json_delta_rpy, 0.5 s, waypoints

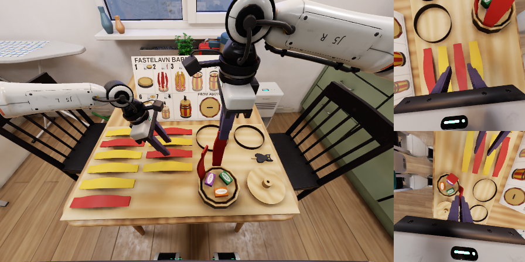R 409 -73 231, 0 0 -100, 100 3 0, 5. L 482 116 69, 2 -34 -94, -100 -3 -1, 50. Base. Head 0 49. Camera 148 0 538, 66 0 -75, 0 -100 0

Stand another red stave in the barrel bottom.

{"right": {"position": {"x": -4.1, "y": -0.2, "z": -15.6}, "rotation": {"roll": 0.0, "pitch": 0.0, "yaw": -0.4}, "grip": 0.00}, "left": {"position": {"x": -2.1, "y": 0.4, "z": -40.2}, "rotation": {"roll": 0.0, "pitch": 0.5, "yaw": 0.0}}, "base": {"forward": -0.2, "left": 0.0, "turn_left": 0.0}, "head": {"pan": -0.1, "tilt": 0.0}}
